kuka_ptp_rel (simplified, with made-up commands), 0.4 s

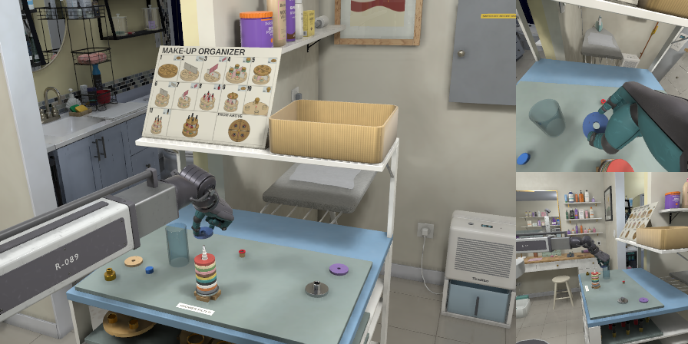R joints 8 90 99 18 -55 15, 743 -13 161, 6 44 -89, 94 -32 -10, 18, tips 16 18 123, 17 69 123, 7 32 70, -8 29 64, -17 31 56. Torso joints 697. Base. Camera -277 -718 775, 83 44 -35, 46 -89 -4

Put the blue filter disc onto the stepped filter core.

PTP_REL {A1 5.19, A2 2.99, A3 -44.4, A4 2.55, A5 -6.06, A6 -3.58}
GRIP(3.6)
